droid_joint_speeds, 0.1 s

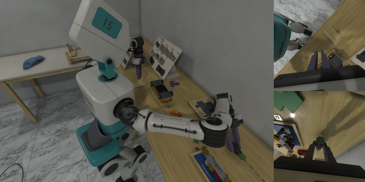R joints 117 62 -130 87 -107 99 -50, 429 -585 808, -20 -60 -77, 95 -32 1, 33. L joints 109 32 -78 113 -66 103 -151, 349 98 933, 0 0 -100, 83 56 0, 15. Torso joints 200. Base. Camera -156 -571 1506, 44 62 -65, 79 -61 -5

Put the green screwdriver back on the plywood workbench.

[-0.36, 0.06, 0.29, -0.06, -0.16, -0.04, 0.01, 0.82, 0.01, -0.01, 0.00, -0.01, 0.01, 0.01, 0.00, 0.88, -0.003, 0.000, 0.000, 0.00]
